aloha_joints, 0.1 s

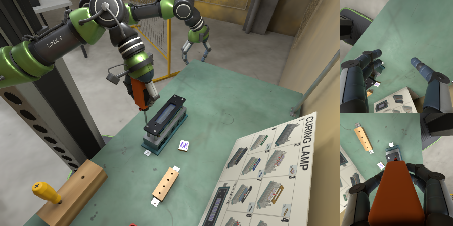R joints -30 -13 125 -34 -90 -124, 389 -107 258, 1 2 -100, -85 52 1, 36, tips 0 -26 144, 12 27 145, -12 27 146. L joints 3 -2 103 -13 -65 -159, 511 263 191, -2 -1 -100, 93 37 -2, 63, tips 0 41 145, 12 -39 146, -12 -39 146. Torso joints 839. Base. Camera 542 -471 622, -13 66 -74, 98 20 1
[0.045, -0.028, 1.796, -0.234, -1.130, -2.774, 0.50, 0.000, 0.041, 0.145, 0.012, -0.039, 0.146, -0.012, -0.039, 0.146, -0.531, -0.219, 2.177, -0.586, -1.570, -2.168, 0.28, 0.000, -0.026, 0.144, 0.012, 0.027, 0.145, -0.012, 0.027, 0.146, 0.839, 0.000, 0.000, 0.000]

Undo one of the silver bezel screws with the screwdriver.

[0.044, -0.026, 1.796, -0.235, -1.132, -2.773, 0.50, 0.000, 0.041, 0.145, 0.012, -0.040, 0.146, -0.012, -0.040, 0.146, -0.531, -0.225, 2.161, -0.586, -1.556, -2.161, 0.17, 0.000, -0.004, 0.136, 0.012, 0.009, 0.141, -0.012, 0.009, 0.141, 0.839, 0.000, 0.000, 0.000]
